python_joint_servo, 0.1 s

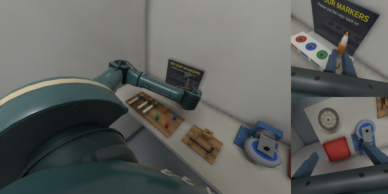R joints 115 37 -100 83 -71 98 -135, 508 -204 266, 0 0 -100, 0 100 0, 110. L joints 72 51 -91 115 10 -94 -79, 549 296 115, 76 49 -43, 55 -84 0, 15. Torso joints 349. Base. Head 51 41. Camera 82 66 478, 47 59 -66, 78 -62 0
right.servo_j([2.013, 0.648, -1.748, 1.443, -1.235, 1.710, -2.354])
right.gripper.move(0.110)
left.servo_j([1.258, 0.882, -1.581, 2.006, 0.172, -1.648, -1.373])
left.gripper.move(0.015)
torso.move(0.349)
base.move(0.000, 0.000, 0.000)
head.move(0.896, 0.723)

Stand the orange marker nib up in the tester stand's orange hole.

left.servo_j([1.256, 0.880, -1.582, 1.999, 0.168, -1.647, -1.370])
left.gripper.move(0.000)
